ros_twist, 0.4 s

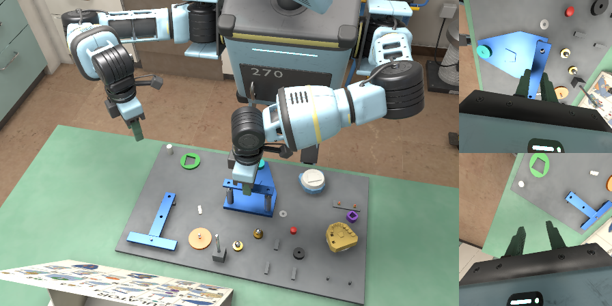R 411 -343 1084, 0 0 -100, 71 70 0, 43. L 475 -32 1011, 0 -1 -100, 100 -1 0, 21. Base. Camera 1042 96 1843, -61 -18 -77, -23 97 -5

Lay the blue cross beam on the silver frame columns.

right_twist: {linear: {x: 0.000, y: 0.000, z: 0.000}, angular: {x: 0.00, y: 0.00, z: 0.00}}
right_gripper: {position: 0.043}
left_twist: {linear: {x: 0.000, y: -0.001, z: -0.014}, angular: {x: 0.00, y: 0.00, z: 0.00}}
left_gripper: {position: 0.015}
cmd_vel: {linear: {x: 0.000, y: 0.000}, angular: {z: 0.000}}
